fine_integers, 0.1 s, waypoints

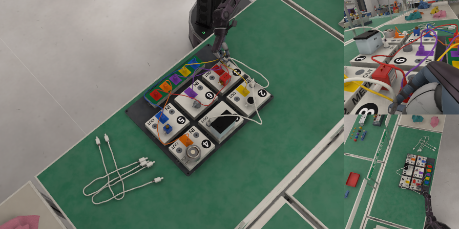R 297 -758 77, 70 -26 -66, -34 -94 1, 0, tips 16 33 104, 13 48 105, 6 38 53, -9 36 47, -18 35 43. Base. Camera 593 -1690 1486, -25 37 -90, 88 47 -5
29674,-75752,7651,26892,-4646,12151,0,1595,3286,10382,1336,4831,10495,579,3754,5284,-887,3567,4697,-1837,3512,4267,0,0,0

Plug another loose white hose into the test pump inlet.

30097,-75469,6385,27113,-4624,11987,0,1472,4840,9780,1646,3186,9801,577,3759,5281,-905,3584,4681,-1782,3436,4313,-1,-3,-2
